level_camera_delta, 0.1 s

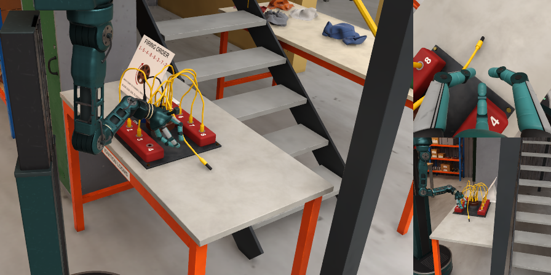R -59 991 1681, 58 81 -5, -64 42 -65, 29, tips 0 -23 152, 20 11 153, -20 11 152. Base. Camera 1952, 3 50 87, 100 -6 0

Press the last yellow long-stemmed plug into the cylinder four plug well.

R533507493489491489501t500500499i500500500m501500500 B500500500
